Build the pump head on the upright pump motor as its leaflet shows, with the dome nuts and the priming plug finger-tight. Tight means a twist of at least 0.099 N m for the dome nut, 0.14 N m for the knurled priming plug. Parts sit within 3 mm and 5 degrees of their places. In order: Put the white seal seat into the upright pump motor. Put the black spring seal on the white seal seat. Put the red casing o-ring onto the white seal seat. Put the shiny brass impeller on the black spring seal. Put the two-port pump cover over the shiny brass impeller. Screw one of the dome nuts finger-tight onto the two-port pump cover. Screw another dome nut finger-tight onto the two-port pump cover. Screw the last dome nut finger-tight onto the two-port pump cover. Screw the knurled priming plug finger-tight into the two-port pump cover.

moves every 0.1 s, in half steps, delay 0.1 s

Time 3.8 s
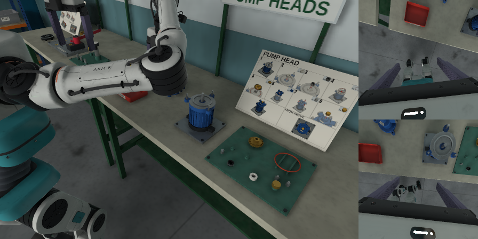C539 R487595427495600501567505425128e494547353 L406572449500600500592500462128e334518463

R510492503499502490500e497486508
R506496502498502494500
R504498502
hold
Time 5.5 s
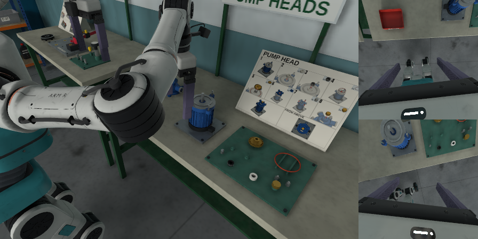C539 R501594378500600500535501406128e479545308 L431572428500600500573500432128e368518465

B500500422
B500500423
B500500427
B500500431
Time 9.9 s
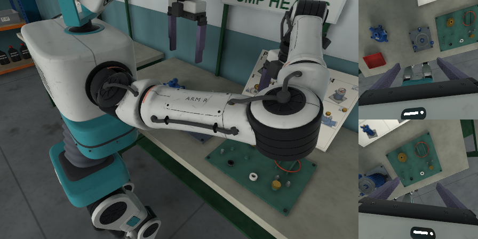C539 R568593371500600500521500402128e536545306 L507572431500600500562500421128e450518479

R500502502500502500500
hold
hold
hold
R498522496500504500460 L496508524500498500460
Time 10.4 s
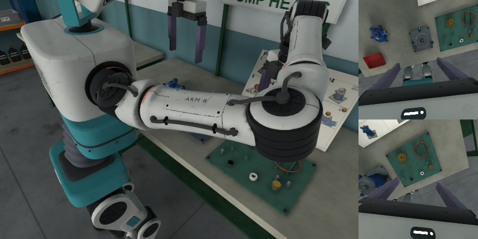C539 R568594372500600500520500402128e536545306 L507572431500600500562500421128e450518479

R499546492500508500460 L492518550500492500460
R499566488500518500460 L489528573500480500460
R499576486500526500500 L486534589500466500500
R497580486500532500500 L483536597500458500500
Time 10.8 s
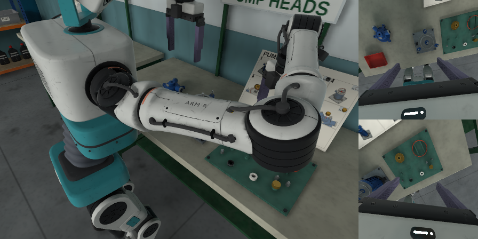C539 R568604370500600500510500401118e535550303 L505577443500600500570500428118e444522489

R497580486500532500460 L483538599500454500460e452516553
R497580484500532500460 L485538599500450500472e451514547
R499580484500532500470 L483536599500450500500e453514541
R499580486500534500500 L483536599500450500500
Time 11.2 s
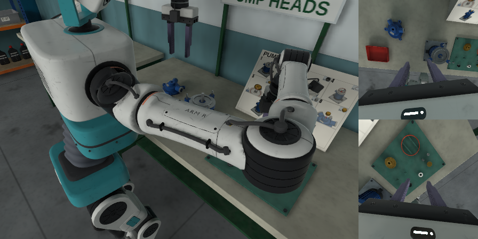C539 R567622366500600499486499401039e533555299 L501585465500600500591500458060e433526500

R497580486500532498500 L485536599502452500500
R497574488502524498500 L485538599502452502500
R499566490502516500500 L483538599500450500500
R500552496500508500500 L483536599500450500500
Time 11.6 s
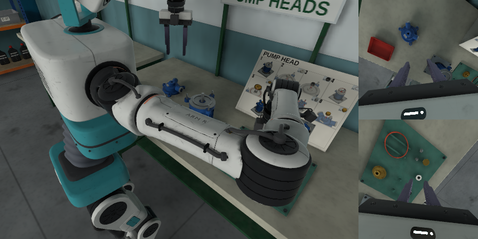C539 R567639363500600500466500406038e532559298 L498593487500600500600500494060e424531508

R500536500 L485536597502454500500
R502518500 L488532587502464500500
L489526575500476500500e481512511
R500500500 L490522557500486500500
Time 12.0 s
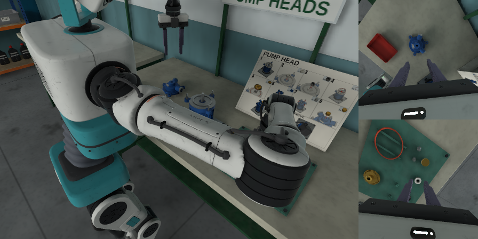C539 R567646363500600500464500407038e533559299 L495601507500600499597500525060e419535511

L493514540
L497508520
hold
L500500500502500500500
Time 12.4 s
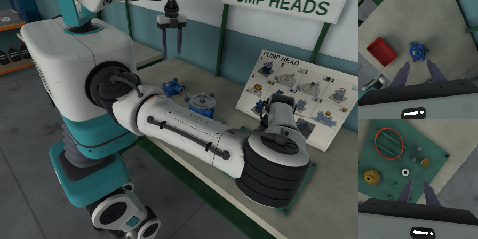C539 R567646363500600500464500407038e533559299 L493603514500600499596500529060e418537512

hold
R500496500
R502484502
R506472506
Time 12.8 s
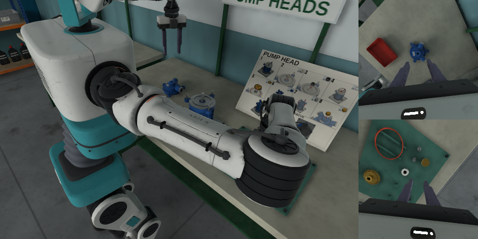C539 R567645363500600500464500407038e533559299 L493603514500600500596500529060e418536512

R519478519500502500500e513484519
R532494530500504500500e524480534
R538508535500506500500e529486544
R536516535500506500500e527492544
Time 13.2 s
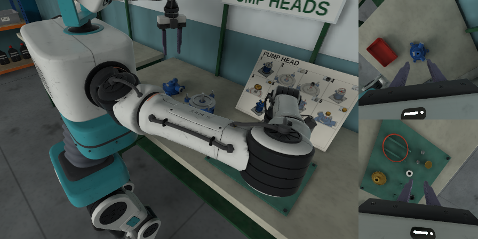C539 R572642368500600500462500408038e537556305 L493603514500600500596500529060e418537512

R530514528e521494538
R521510520
R509506511
hold
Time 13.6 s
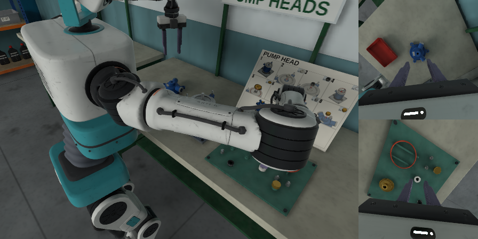C539 R577645373500600500460500408038e541555311 L493603514500600500596500529060e418536512

R502500500
hold
R500504500
R500520498
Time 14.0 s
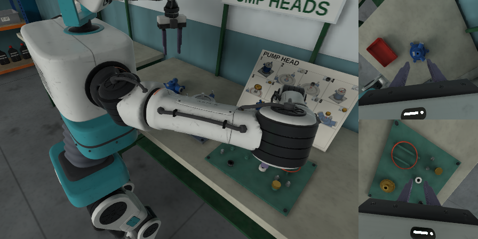C539 R578645373500600500460500408038e541555311 L493603514500600500596500529060e418537512

R502538498
R502540498
R500530498
R500516500
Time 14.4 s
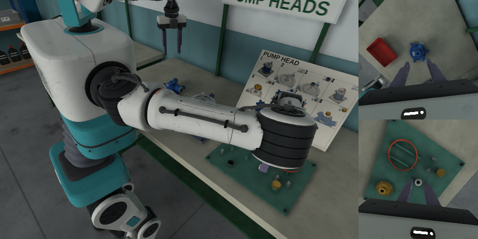C539 R578652373500600500460500408038e542557313 L493603514500600500596500529060e418537512

hold
R500500500
R500500500500500500462
hold
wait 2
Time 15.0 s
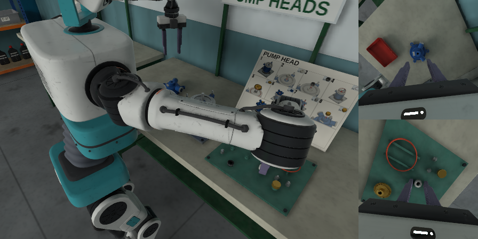C539 R578653373500600500460500408038e542558313 L493603514500600500596500529060e418537512

hold
hold
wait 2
R496474502
R491448509
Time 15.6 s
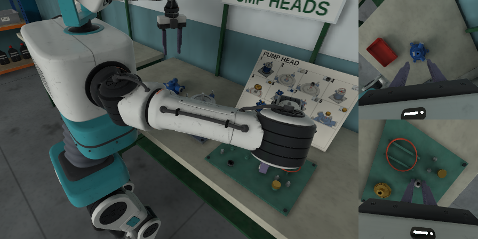C539 R578653373500600500460500408025e542557312 L493603514500600500596500529060e418537512

R476434530500504500500
R460434549
R449436563500506500500e508472525
R443440568500508502500e512468535
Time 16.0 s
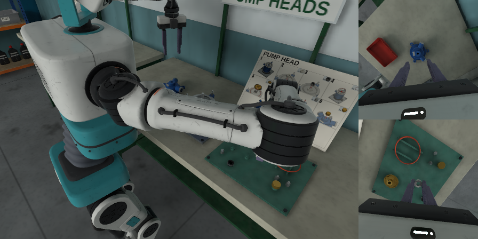C539 R571639381501600500458500409025e542552315 L493603514500600500596500529060e418537512

R441444570500508502500e513470543
R441448572500508502500e513470549
R441448572502508500500e510468553
R441446572502508500500e508466555
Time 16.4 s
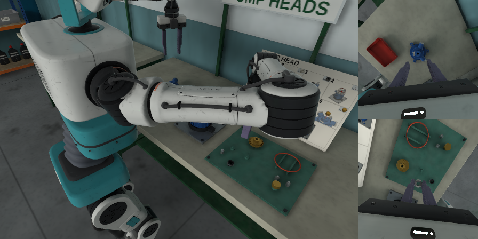C539 R559627396500600500452500412025e545545325 L493604514500600500596500529060e418537512

R441446572500508500500e506464561
R441450572500508502500e503464566
R439454576502506502500
R437458576502506502500
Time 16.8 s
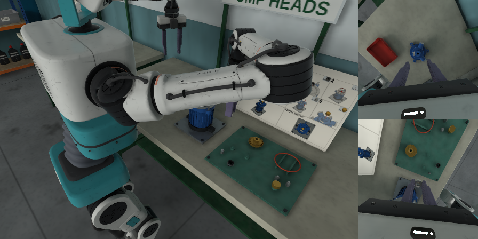C539 R546615412500600500447500415025e546538340 L493603514500600500596500529060e418536512

R437462576500508500500 L500500500
R439468576500508500500
R445480570e483476571
R454492557502502500500
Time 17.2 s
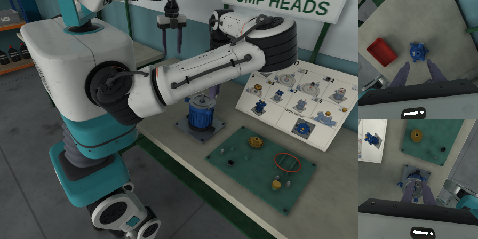C539 R532608429500600499442500418025e543532357 L493603514500600500596500529060e418536512

R469508536
R485520517
R496518506
hold
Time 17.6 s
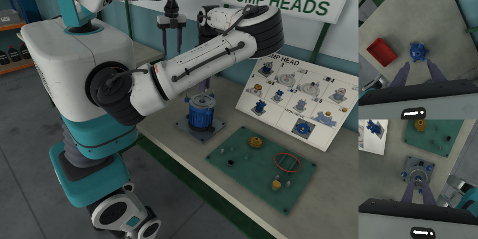C539 R526610435500600500442500419025e542532363 L493603514500600500596500529060e418537512

hold
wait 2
R500502498
R500504498500510502500
R500508498500524502500
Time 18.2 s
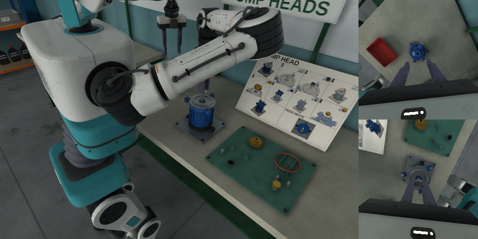C539 R526610435500600500441500419025e542533362 L493603514500600500596500529060e418537512

R500508500500534500500
R500506500500538500500
R500504500500538500500
R500504500500538500500
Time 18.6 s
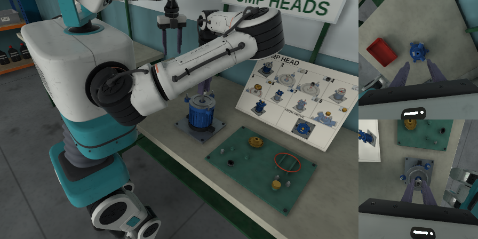C539 R526612435500600500423500437025e542532362 L493603514500600500596500529060e418537512

R500504500500538500500
R500504500500538500500e494486502
R500504500500538500500
R500504500500536500500
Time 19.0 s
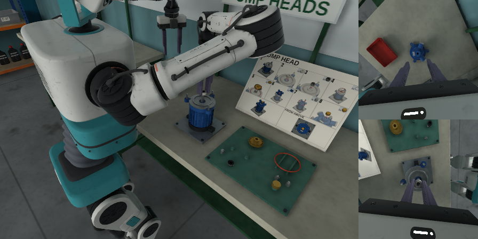C539 R526613435500600500408500462025e541530363 L493603514500600500596500529060e418536512

R500506500500530500500
R500508500500520500500
R500510500500512498500
R500512500500510500500
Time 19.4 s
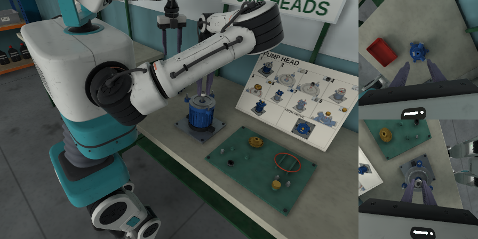C539 R526614435500600500402500481025e541530363 L493603514500600500596500529060e418537512

R500512500500510500500
R500512500500510500500
R500512500500510500500
R500512500500510500500
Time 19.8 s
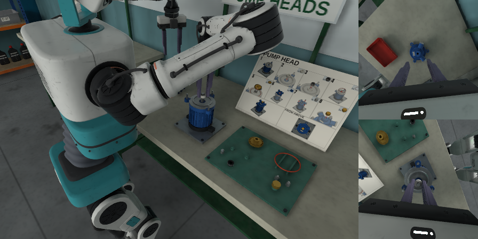C539 R526617435500600500401500488025e541531364 L493603514500600500596500529060e418537512

R500512500500510500500
R500512500500510500500
R500512500500512500500
R500510500500514500500
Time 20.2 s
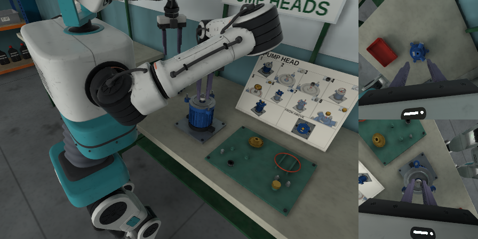C539 R526619435500600500400500496025e541531364 L493603514500600500596500529060e418537512

R500510500500516500500
R500512500502518500500
R500512500502522500500
R500508500500522500500
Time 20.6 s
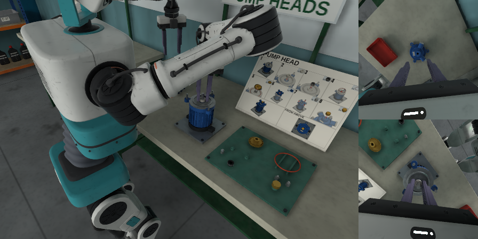C539 R526622435500600500400500509025e541532365 L493603514500600500596500529060e418537512

R500504500500514500500
hold
hold
R500502500500500500510
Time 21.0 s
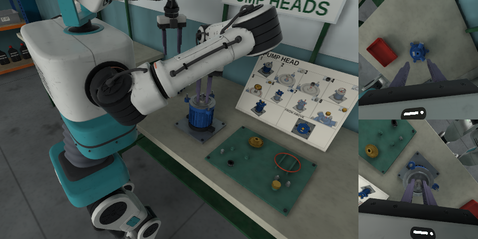C539 R526622435500600501402500518025e541531365 L493603514500600500596500529060e418537512

R500502500500500500509
hold
hold
R500500500
R500478500
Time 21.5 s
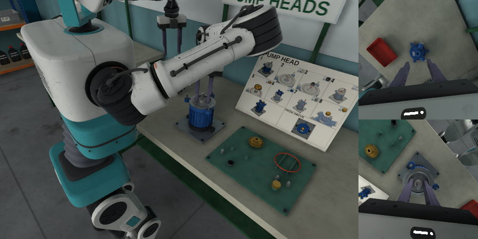C539 R526623435500600500402500518034e541532365 L493603514500600500596500529060e418537512

R500450500
R502436494
R507436484
R517458459e499480454
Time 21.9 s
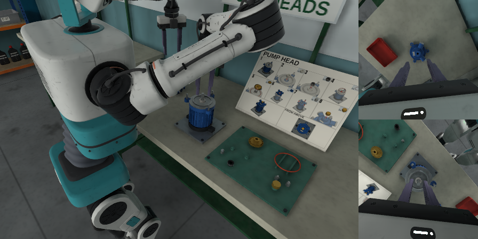C539 R527610433500600501402500518034e540527361 L493603514500600500596500529060e418537512

R529486430e507494428
R536512410498498500500e512510411
R539528403e513526405
R539540404e509532404
